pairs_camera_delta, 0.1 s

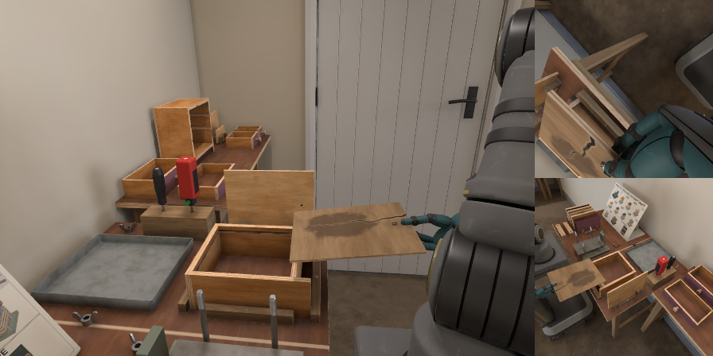R 266 95 638, -98 -17 9, -12 92 38, 1, tips 13 30 104, 19 43 105, 4 44 105. Base. Camera 479, -4 -93 -36

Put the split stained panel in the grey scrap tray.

position x=-71 y=-16 z=+5 rotation rx=+0.0 ry=-0.2 rz=+0.4 grip=-1 thumb thumb_x=+5 thumb_y=+29 thumb_z=-15 index index_x=-3 index_y=-16 index_z=-8 middle middle_x=+0 middle_y=-9 middle_z=-4
